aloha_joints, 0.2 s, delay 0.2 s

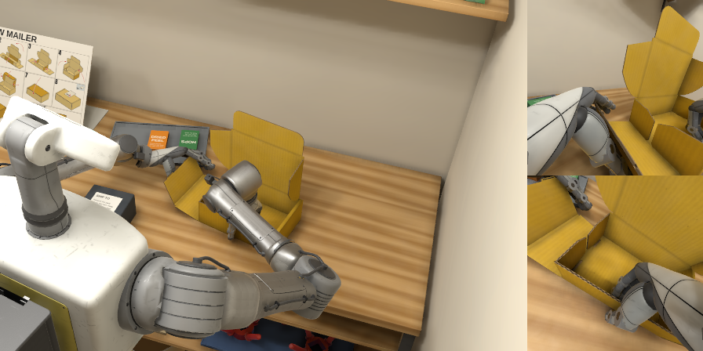R joints 47 26 -60 93 40 -83 72, 620 -36 818, -35 10 -93, 93 -4 -36, 11, tips 16 33 134, 24 60 132, 6 60 131, -11 64 129. L joints 33 36 -34 77 93 -32 0, 729 150 837, 0 -76 -65, -95 20 -23, 104, tips 9 10 133, 25 -113 135, 7 -113 135, -11 -113 131. Torso joints 767. Base. Camera -461 -587 2111, 68 30 -67, 45 -89 6
[0.581, 0.620, -0.589, 1.339, 1.627, -0.561, 0.003, 1.00, 0.009, 0.010, 0.133, 0.025, -0.113, 0.135, 0.007, -0.113, 0.135, -0.011, -0.113, 0.131, 0.829, 0.449, -1.052, 1.625, 0.696, -1.453, 1.260, 0.10, 0.016, 0.033, 0.134, 0.024, 0.060, 0.132, 0.006, 0.060, 0.131, -0.011, 0.064, 0.129, 0.767, 0.000, 0.000, 0.000]

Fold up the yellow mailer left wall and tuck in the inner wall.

[0.623, 0.587, -0.567, 1.250, 1.673, -0.603, -0.068, 1.00, 0.009, 0.009, 0.133, 0.024, -0.113, 0.135, 0.006, -0.113, 0.135, -0.011, -0.113, 0.131, 0.817, 0.443, -1.059, 1.599, 0.704, -1.433, 1.248, 0.30, 0.016, 0.033, 0.134, 0.026, 0.081, 0.138, 0.008, 0.081, 0.140, -0.011, 0.076, 0.133, 0.766, 0.000, 0.000, 0.000]
